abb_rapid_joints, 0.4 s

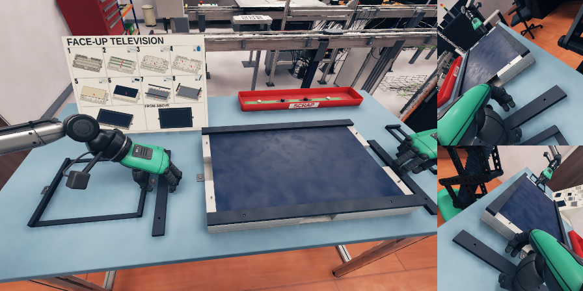R joints 83 74 -92 46 130 -96 -121, 396 -570 16, 0 0 -100, -1 100 0, 38, tips 15 20 124, 24 74 125, 7 73 125, -10 40 66, -22 39 60. L joints 91 58 -101 112 109 -49 -48, 412 105 16, -1 0 -100, -1 100 0, 38, tips 15 -20 124, 24 -73 125, 6 -74 125, -10 -40 66, -21 -39 60. Torso joints 259. Base. Head -6 40. Camera 131 -9 445, 69 -8 -72, -10 -99 1
T_ROB_R: MoveAbsJ [82.6,74.4,-92.0,46.5,129.9,-95.6,-121.5], vmax, fine, tool0;
T_ROB_R: g_MoveTo 38.3;
T_ROB_R: Set_thumb [14.7,20.1,124.0];
T_ROB_R: Set_index [24.0,73.8,125.0];
T_ROB_R: Set_middle [6.6,73.0,125.2];
T_ROB_R: Set_ring [-10.0,39.9,65.6];
T_ROB_R: Set_little [-21.7,39.1,59.8];
T_ROB_L: MoveAbsJ [91.2,58.2,-100.9,111.7,109.3,-48.5,-47.6], vmax, fine, tool0;
T_ROB_L: g_MoveTo 38.4;
T_ROB_L: Set_thumb [14.8,-20.0,124.3];
T_ROB_L: Set_index [23.9,-73.1,125.2];
T_ROB_L: Set_middle [6.5,-73.7,125.4];
T_ROB_L: Set_ring [-10.2,-40.3,66.3];
T_ROB_L: Set_little [-21.1,-38.7,59.9];
Set_torso [259.0];
Set_base [0.0,0.0,0.0];
Set_head [-6.1,39.8];

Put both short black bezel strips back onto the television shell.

T_ROB_R: MoveAbsJ [80.7,73.6,-92.0,45.3,130.7,-94.4,-122.7], vmax, fine, tool0;
T_ROB_R: g_MoveTo 38.4;
T_ROB_R: Set_thumb [15.0,20.6,124.0];
T_ROB_R: Set_middle [6.6,72.5,125.1];
T_ROB_R: Set_ring [-10.1,39.9,65.1];
T_ROB_R: Set_little [-21.5,39.1,59.8];
T_ROB_L: MoveAbsJ [89.7,57.7,-101.2,111.0,108.6,-47.4,-48.3], vmax, fine, tool0;
T_ROB_L: g_MoveTo 38.1;
T_ROB_L: Set_thumb [15.3,-19.8,124.3];
T_ROB_L: Set_index [23.9,-73.2,125.2];
T_ROB_L: Set_middle [6.5,-73.3,125.3];
T_ROB_L: Set_ring [-10.2,-40.4,66.3];
T_ROB_L: Set_little [-20.8,-38.6,59.8];
Set_base [0.0,0.1,0.0];
Set_head [-6.0,39.6];
